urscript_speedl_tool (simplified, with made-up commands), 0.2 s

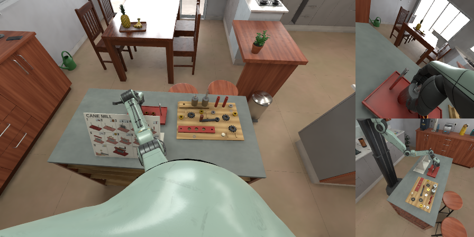R -277 804 641, -1 100 0, -3 0 100, 39, tips 20 27 149, 30 85 150, 7 84 150, -14 51 68. Base. Head 11 56. Camera 910, 0 83 56, 100 0 0

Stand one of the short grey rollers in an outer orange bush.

speedl(in_tool([0.002, 0.004, 0.014, 0.00, 0.00, 0.00]), a=5)
rq_move(198)
set_thumb([-0.021, -0.191, 0.068])
set_index([0.012, 0.111, 0.035])
set_middle([0.001, 0.085, 0.032])
set_ring([0.000, 0.000, 0.000])
set_base([0.000, 0.000, 0.00])
set_head([0.00, 0.00])
